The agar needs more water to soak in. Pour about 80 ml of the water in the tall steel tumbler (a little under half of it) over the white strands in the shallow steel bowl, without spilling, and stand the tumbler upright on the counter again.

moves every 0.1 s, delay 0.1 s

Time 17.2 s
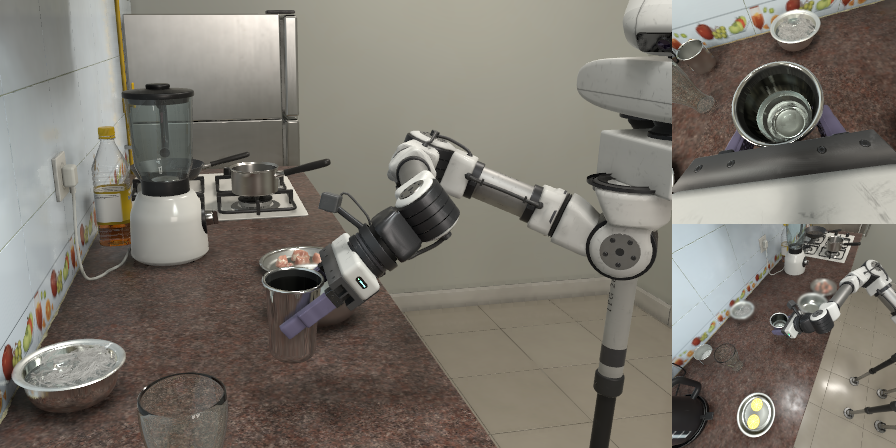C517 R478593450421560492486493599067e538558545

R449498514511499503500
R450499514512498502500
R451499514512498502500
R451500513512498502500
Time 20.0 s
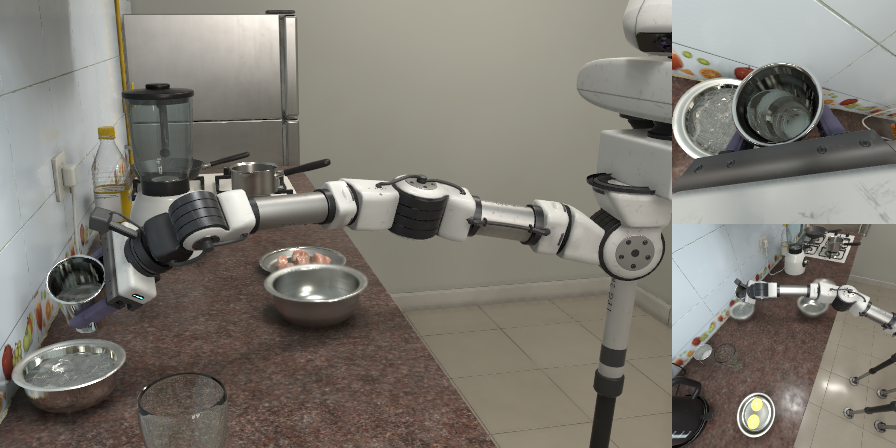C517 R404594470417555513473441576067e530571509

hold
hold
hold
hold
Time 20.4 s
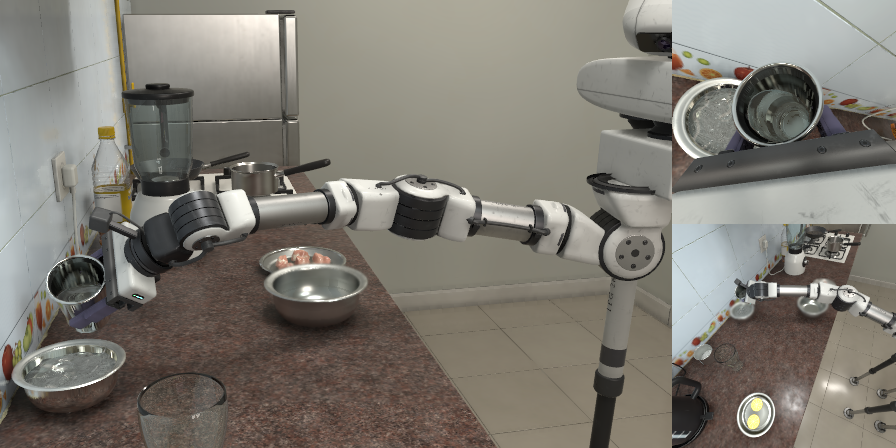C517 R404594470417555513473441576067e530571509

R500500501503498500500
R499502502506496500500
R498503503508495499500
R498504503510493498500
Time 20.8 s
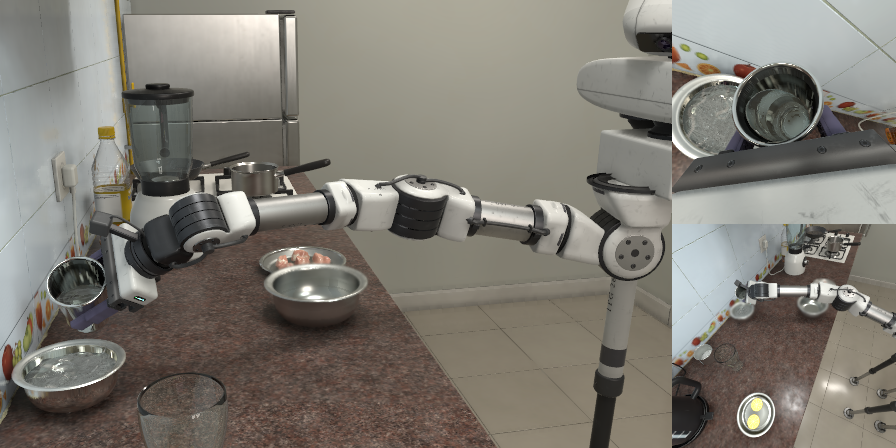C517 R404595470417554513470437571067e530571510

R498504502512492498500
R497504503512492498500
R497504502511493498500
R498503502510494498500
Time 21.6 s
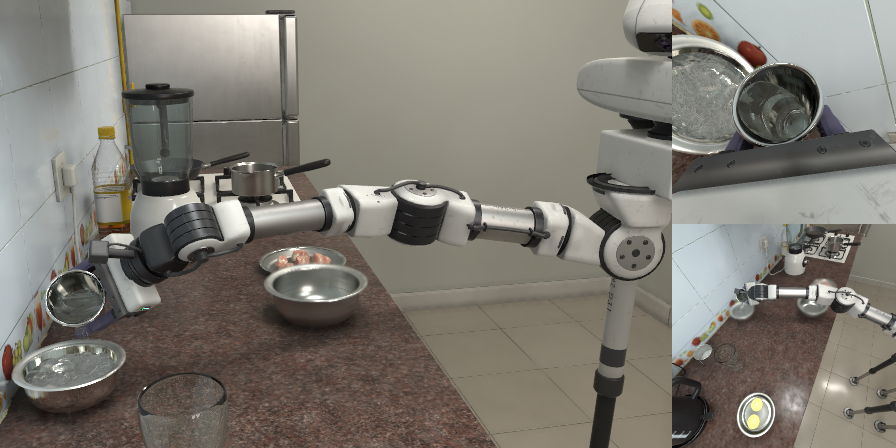C517 R402598471417554513455422543067e530573508

R499500500506496499500
R499500499507496499500
R500501498507496499500
R500500499506496499500
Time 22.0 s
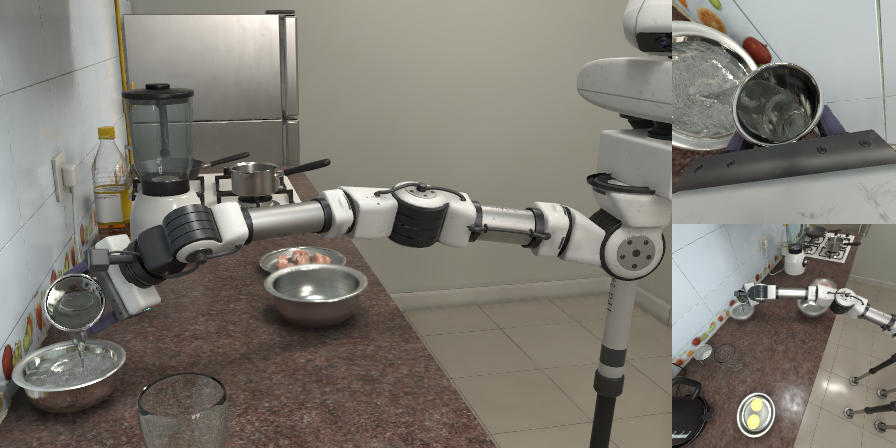C517 R401599471417554513451418531067e530573506

R499499500505497499500
R499499500504498499500
R500500499503498500500
R500500499502498500500
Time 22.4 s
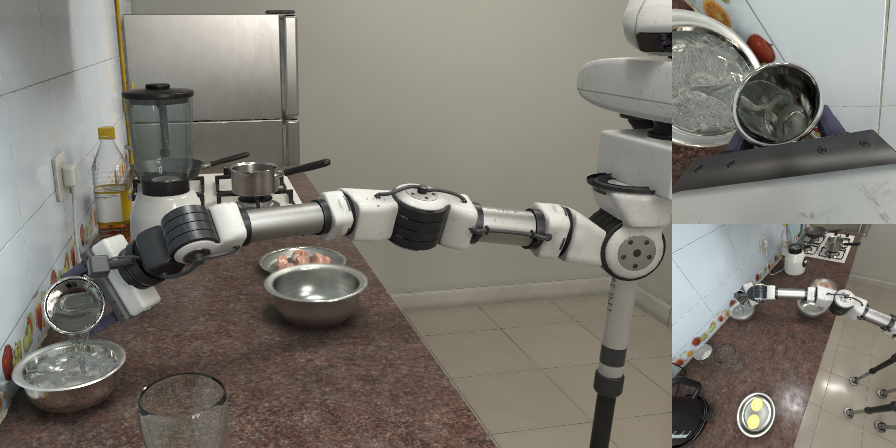C517 R401599471417555513449417523067e530573504

R500499500
R500499500501499500500
R500499500
R500499500501500500500
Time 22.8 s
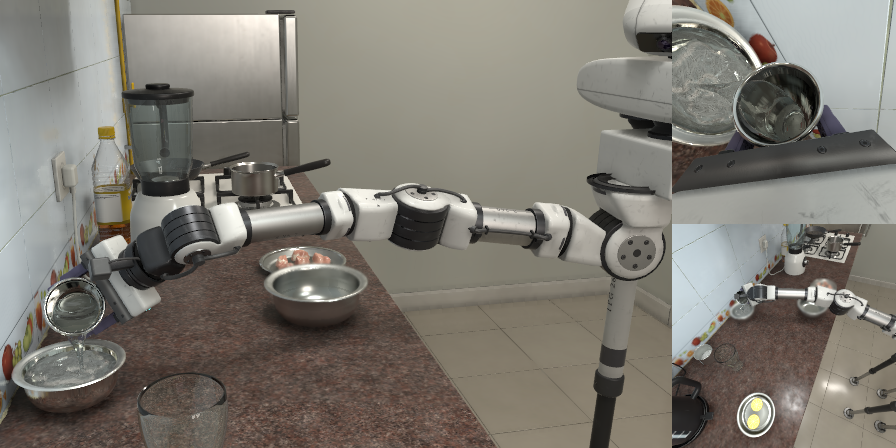C517 R401599470417554512448417520067e530573505

hold
hold
hold
hold
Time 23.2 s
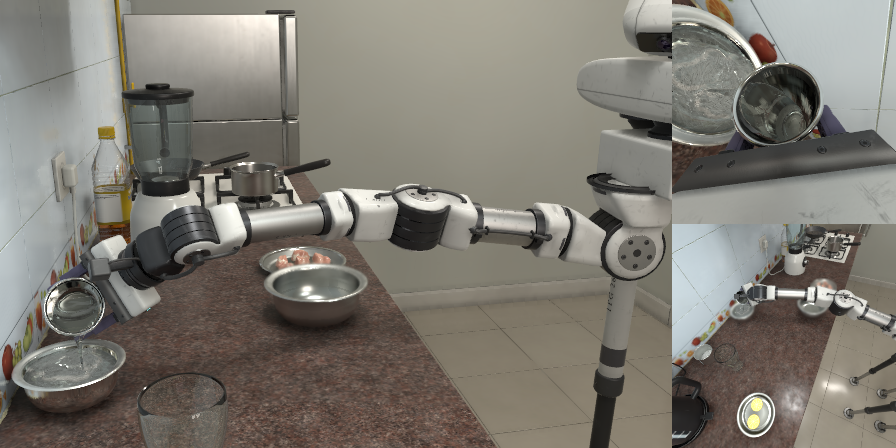C517 R401599470417555513448417520067e530574504

R501499500497502501500
R501498501494504501500
R502497502491506502500
R502498502489507502500
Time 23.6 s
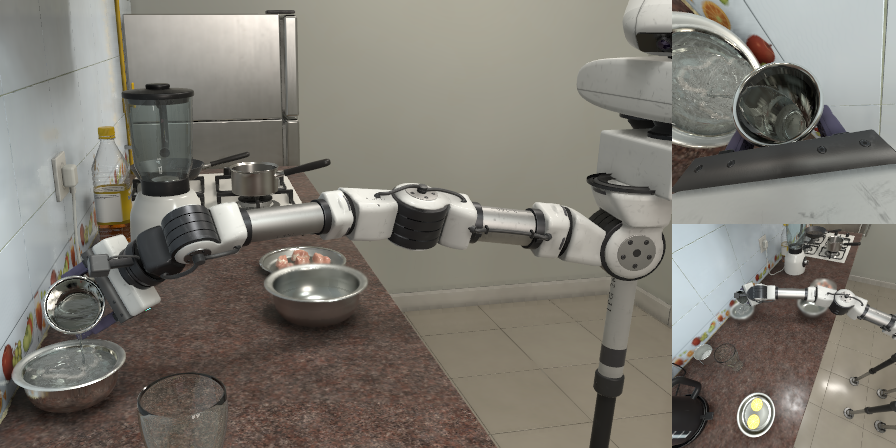C517 R401599471417555513450418527067e530573505

R502497503488508502500
R503497502488508502500
R503496501488508503500
R502495501488508503500
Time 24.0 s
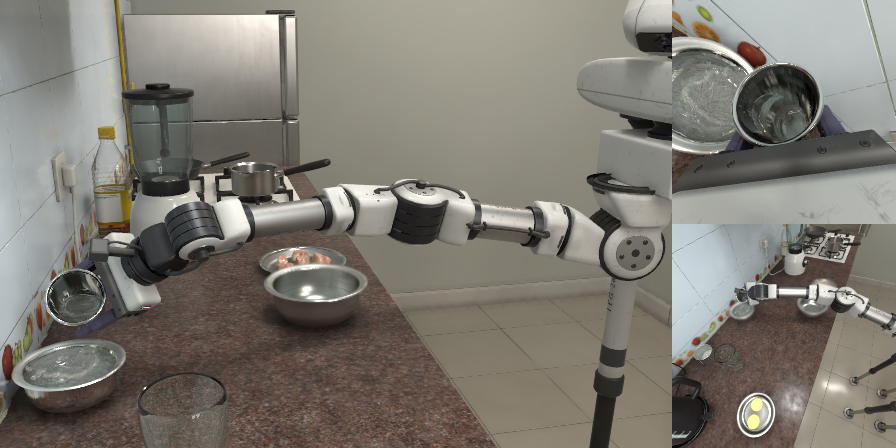C517 R402598472417555513457423547067e530572508

R502494500488508502500
R502493500488508502500
R502493500489508502500
R501493500490507502500
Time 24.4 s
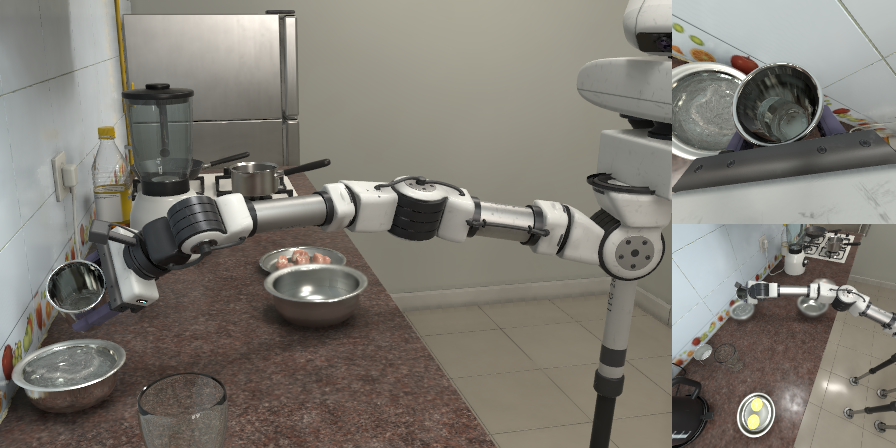C517 R403596472417554513466433565067e530571510

R501494499492506502500
R501496500494504501500
hold
hold
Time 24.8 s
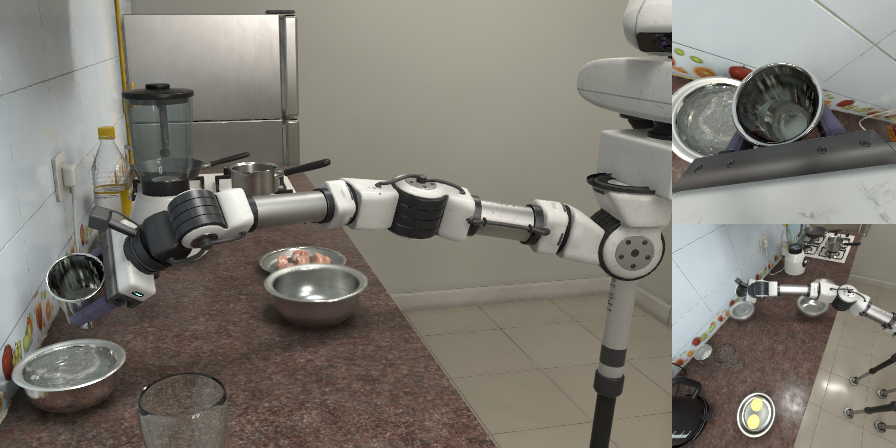C517 R403594472417555513472440575067e530571510

hold
hold
hold
hold
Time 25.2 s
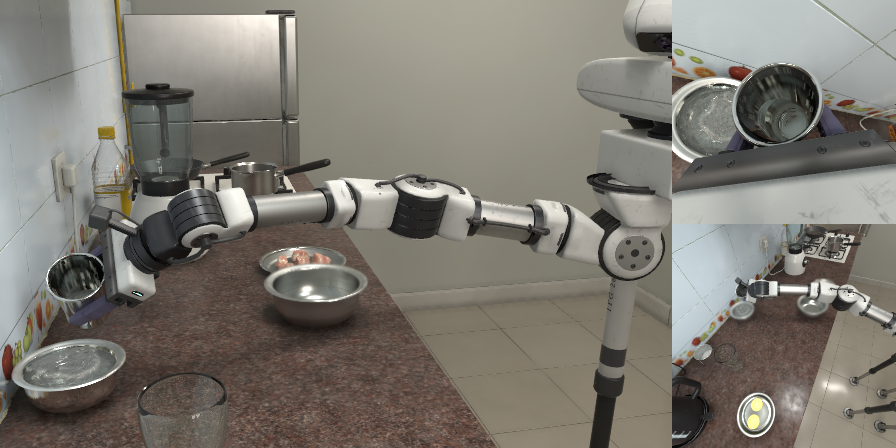C517 R403594472417555513472440575067e530571510

hold
R506498498498501501500
R513498496496502501500
R524497494494503501500
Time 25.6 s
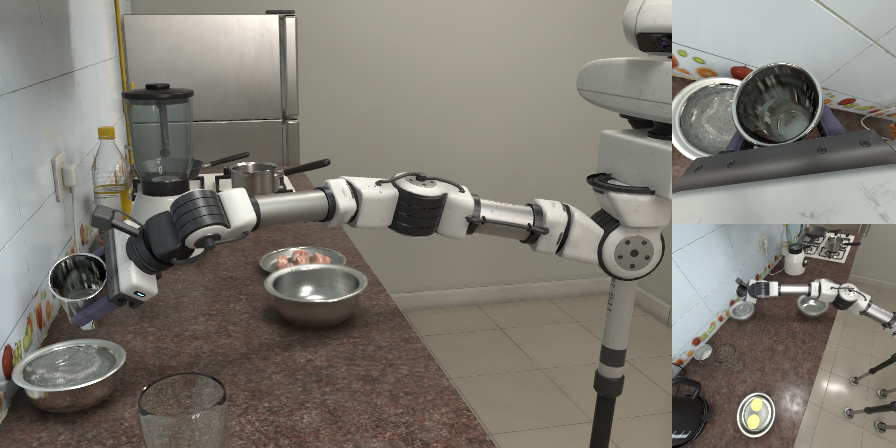C517 R404594471417554513473441576067e530570511

R535496491492505501500
R545495488490505501500
R550496486489505501500
R552497485488504500500
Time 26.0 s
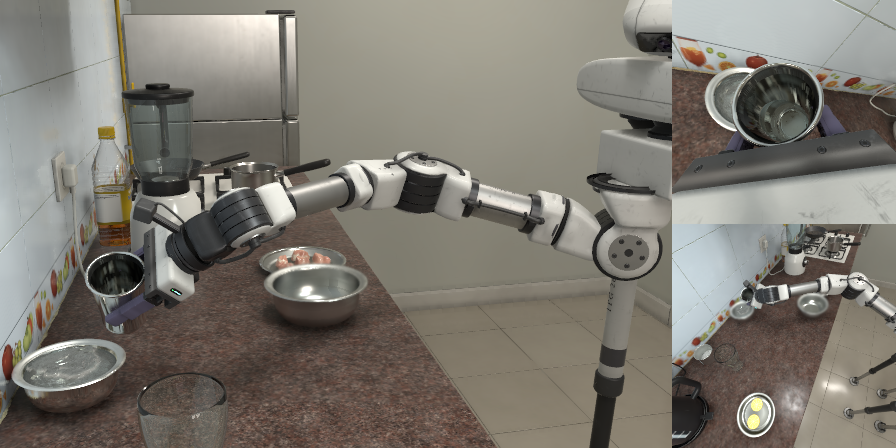C517 R421593467417554511479451585067e532564525

R552497485488504500500
R552497485488503500500e509488522
R553498484487503499500e508490518
R553498484487502498500
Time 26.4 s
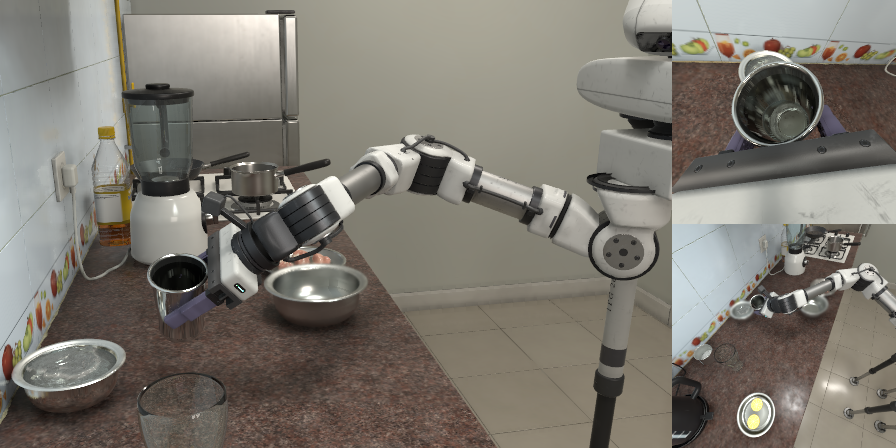C517 R444592461417556505484468593067e535559537

R553499484488502498500
R552499484488502498500
R552500483488501498500
R553501484489501498500
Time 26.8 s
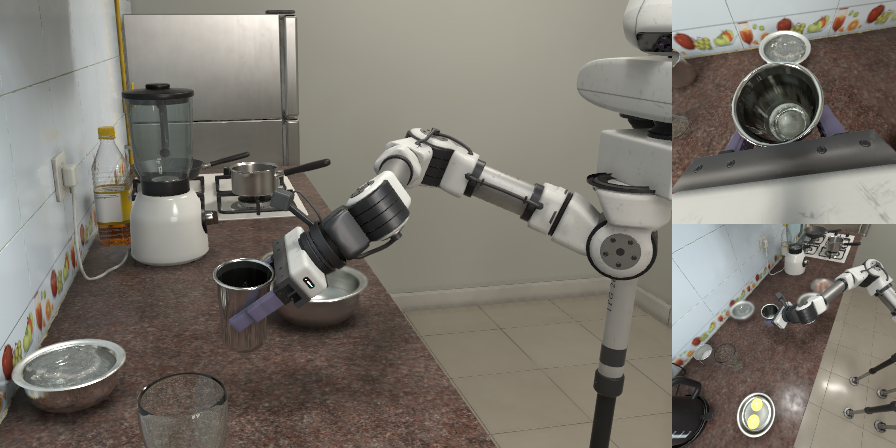C517 R467592454419558496485486598067e538557543

R553501484491500497500
R553502484494499497500
R553503484496497497500
R553504484497496498500e494510493
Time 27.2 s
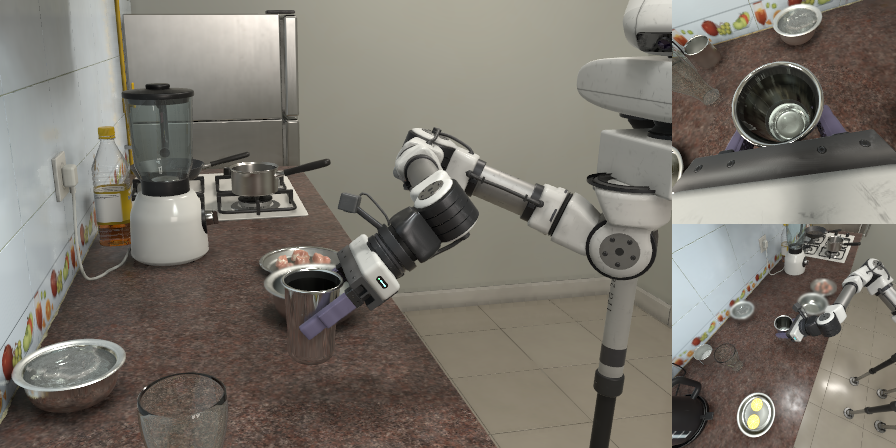C517 R487593449421560490485497599067e539557545

R552505484499496498500e491513488
R552507484500496499500
R552509484500496499500
R551514485500497499500
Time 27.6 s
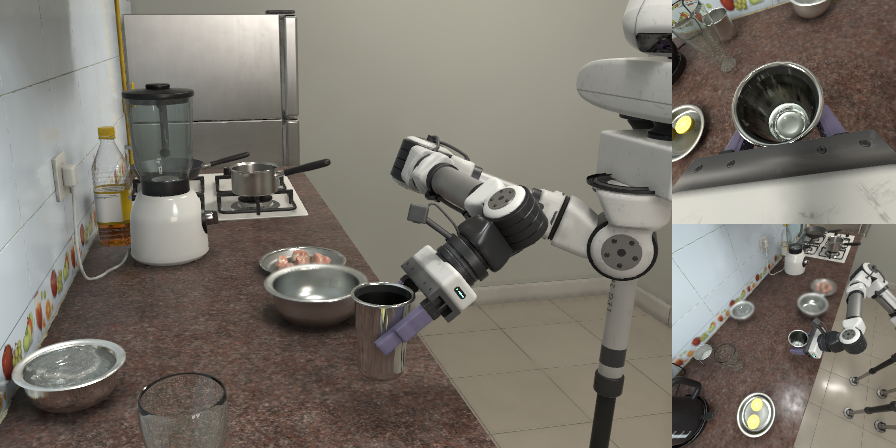C517 R513596442423562483478500598067e536560541

R547519486500498499500e495492471
R536524489e496493473
R524525493e496500478
R512522497
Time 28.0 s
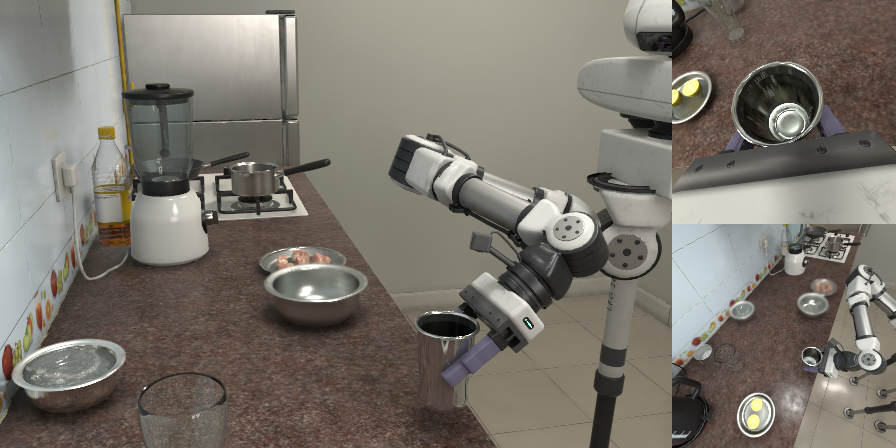C517 R531605437424562481476500597067e534558529

R504517498
R501509499
R501504500
R500501500
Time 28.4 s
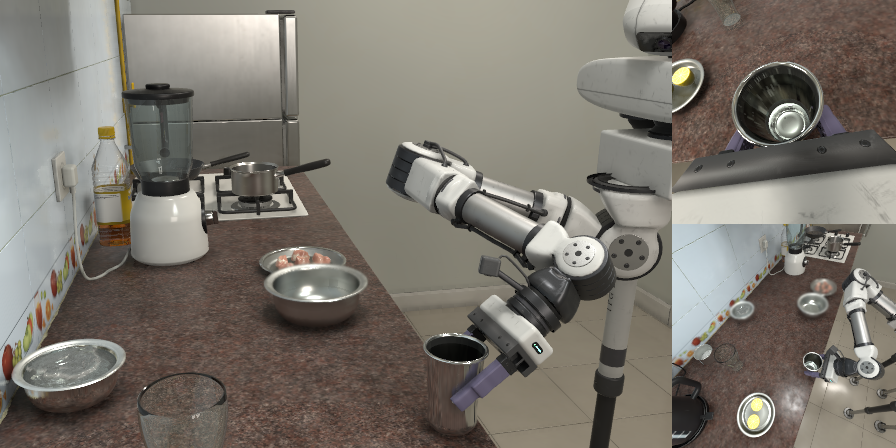C517 R533611437424563481476500597067e533560525

hold
R500500500
hold
R500500500500499500531
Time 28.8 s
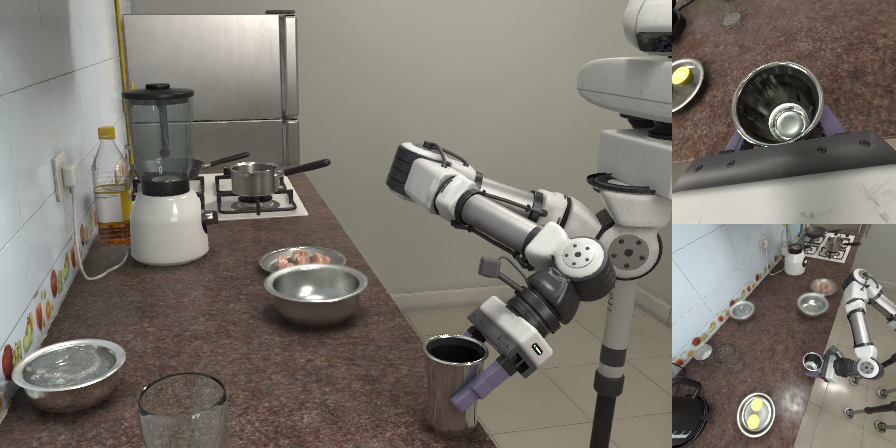C517 R533611436424563481476500597067e533560525

hold
hold
hold
hold
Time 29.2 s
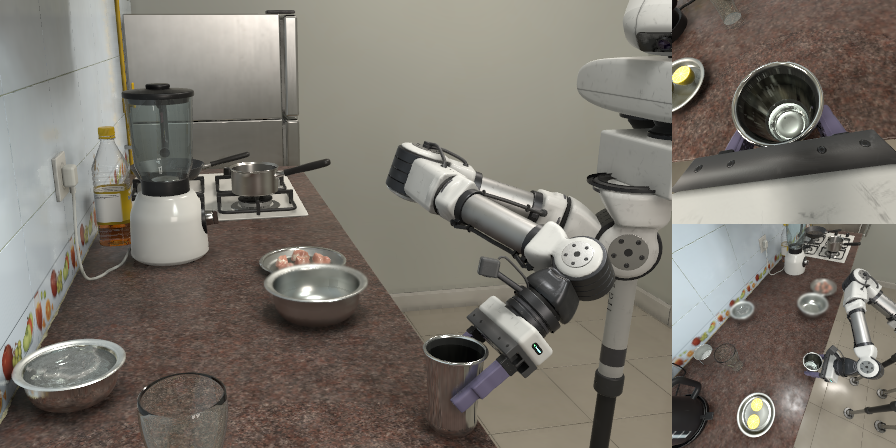C517 R533611436425563480475500597074e533560526

hold
hold
hold
R501500500500500500512
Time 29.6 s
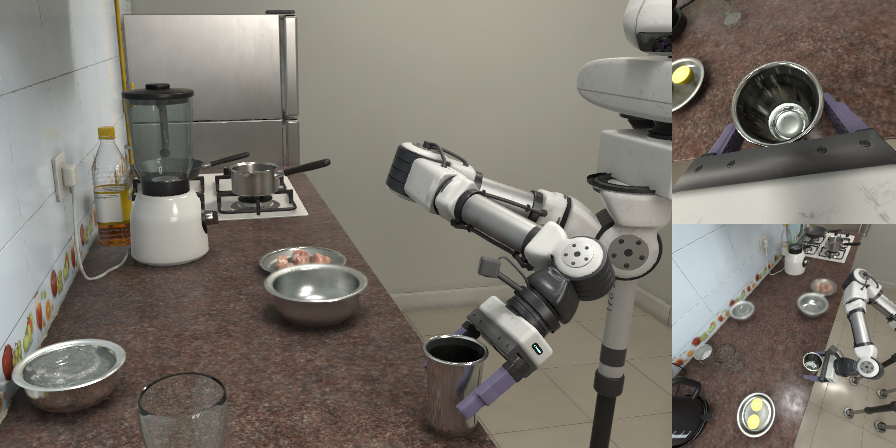C517 R533611436425563480475500597098e533560526

R503498501
R507494502
R513488503
R519483504
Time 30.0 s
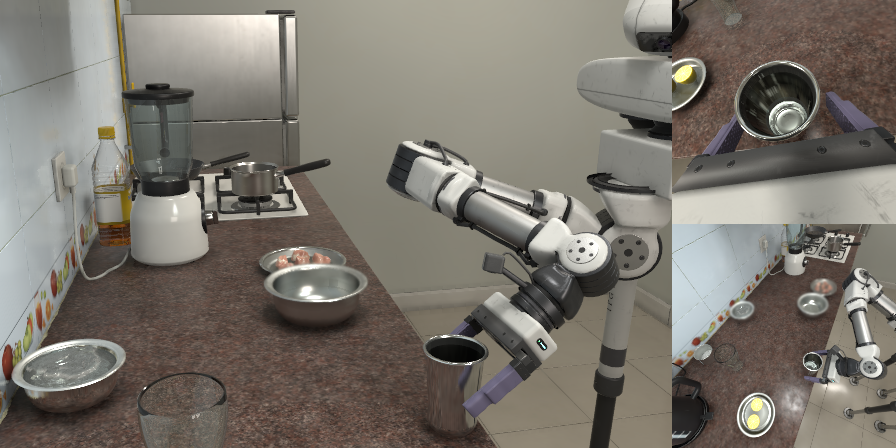C517 R534610437425563480475500597110e533560526

R523478506
R526475506
R526473506
R525473506
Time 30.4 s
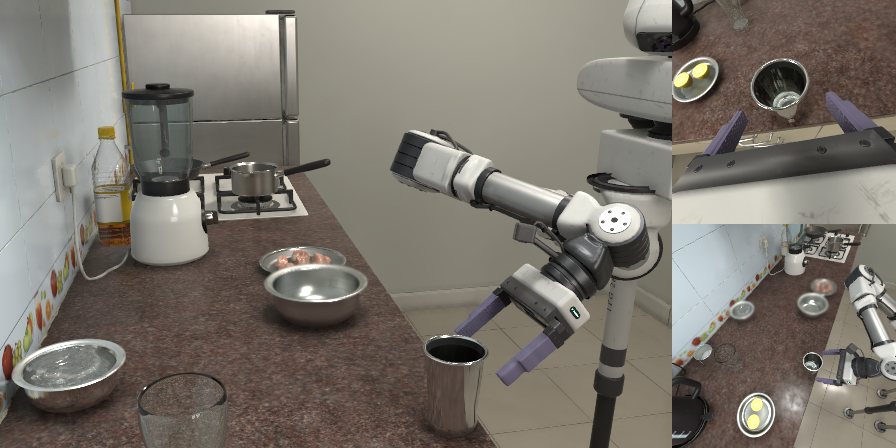C517 R545600440425563480475500597110e535555523

R523474505
R519477504
R512483503
R506491502
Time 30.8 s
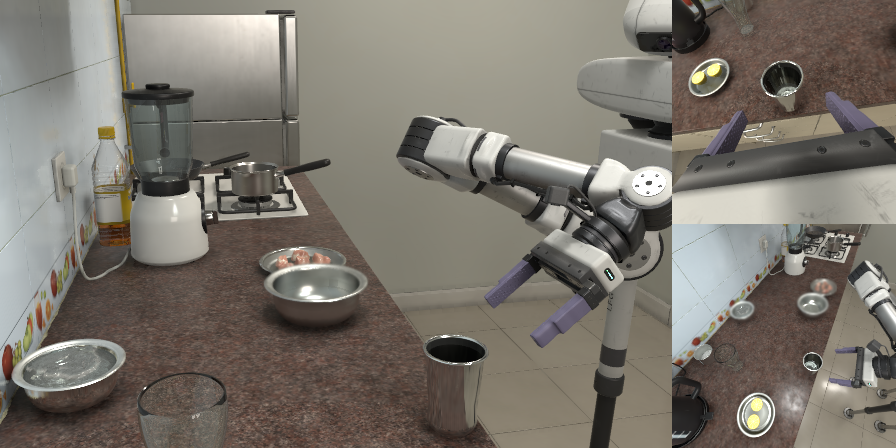C517 R554589442425563480475500597110e537549520

R502497501
R501499500
hold
hold
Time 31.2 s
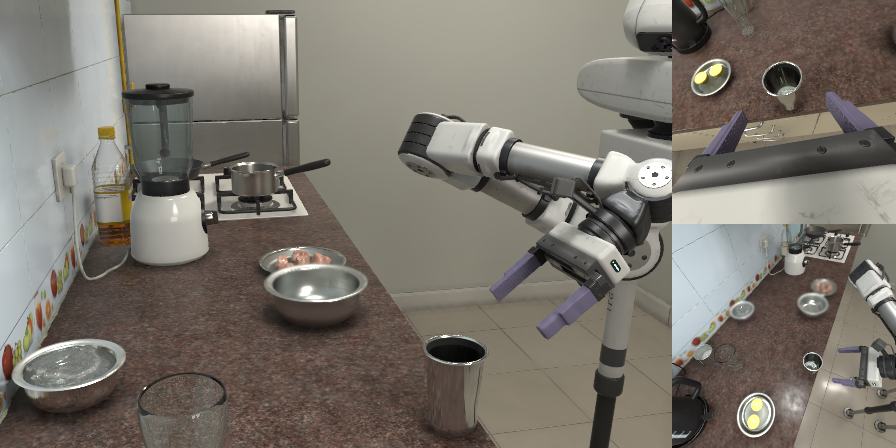C517 R555588442425563481475500597110e537548520

hold
hold
hold
hold
